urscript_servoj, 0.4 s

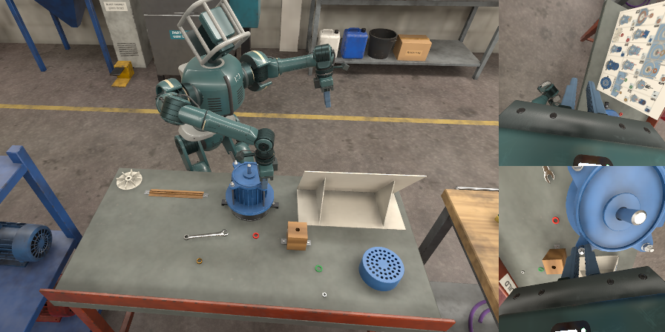R joints 120 17 -128 79 -54 71 166, 529 -109 962, 0 1 -100, -87 50 0, 12. L joints 99 65 -65 114 93 -111 -80, 416 311 1087, 26 6 -96, 76 -63 17, 19. Torso joints 337. Base. Camera 1162 -620 1839, -59 42 -69, 59 81 -1
servoj([2.0989, 0.3019, -2.2314, 1.3781, -0.9505, 1.2471, 2.8964]) # right
rq_move(228) # right
servoj([1.7211, 1.1323, -1.1345, 1.9976, 1.6198, -1.9406, -1.3965]) # left
rq_move(211) # left
set_torso([0.337])
set_base([0.000, 0.000, 0.0000])

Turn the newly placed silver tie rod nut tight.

servoj([2.1012, 0.2971, -2.2332, 1.3723, -0.9491, 1.2570, 2.9001]) # right
rq_move(193) # right
servoj([1.7215, 1.1345, -1.1335, 1.9998, 1.6211, -1.9402, -1.3960]) # left
